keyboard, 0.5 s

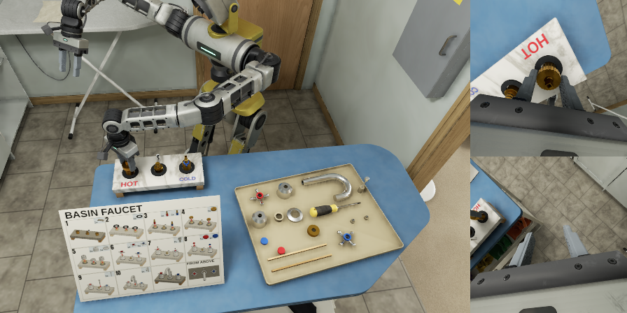R -556 744 1004, -20 88 -43, -90 0 43, 52. L -332 932 735, 0 100 0, -79 0 62, 40. Base. Camera 1040, 4 76 64, 100 -5 0

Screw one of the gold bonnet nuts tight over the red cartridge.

L> f5 e12 x10
